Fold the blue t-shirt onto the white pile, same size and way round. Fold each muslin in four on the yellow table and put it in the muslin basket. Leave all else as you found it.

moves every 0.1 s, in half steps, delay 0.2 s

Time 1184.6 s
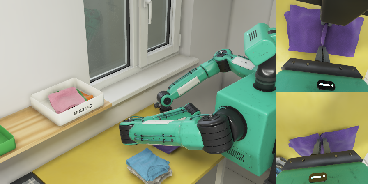C529 R542782630513598484574501567010e613684661 L556781614486598515574500567002e494714546

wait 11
R503506501500500500495 L502502499499500498490
R503506501500500500495
L501502497500500500500
hold
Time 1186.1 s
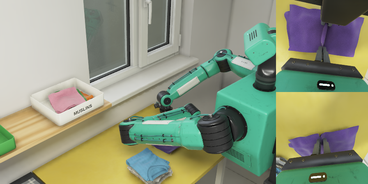C529 R542782630513598484574501567008e613684661 L556781614486598515574500567003e494714546

hold
hold
R503506501500500500490
hold
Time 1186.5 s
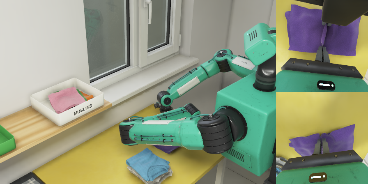C529 R542782630513598484574501567005e613684661 L556781614486598516574500567002e493714546

hold
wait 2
R503500501 L502496499
R503492501 L502490499
R502486499 L502482499
